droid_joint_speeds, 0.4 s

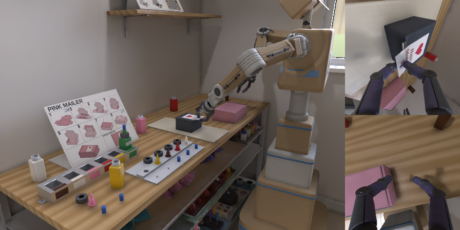R joints 101 12 -122 122 -71 -34 -49, 400 -176 147, 50 -5 -87, -33 -93 -14, 44, tips 0 -31 146, 0 30 147. L joints 75 68 -119 94 -1 3 -80, 468 354 93, 59 -45 -67, 74 -4 67, 0, tips 0 8 146, 0 -8 146. Torso joints 573. Base. Camera -154 1665 578, 50 -81 -31, -85 -52 -1

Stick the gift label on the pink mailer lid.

[0.00, 0.00, 0.00, 0.00, 0.00, 0.00, 0.00, 0.91, 0.000, 0.034, -0.001, 0.000, -0.034, -0.002, 0.23, 0.20, 0.07, 0.27, -0.29, -0.06, 0.02, 1.00, 0.000, -0.003, -0.001, 0.000, 0.000, 0.000, 0.000, 0.000, 0.000, 0.000]
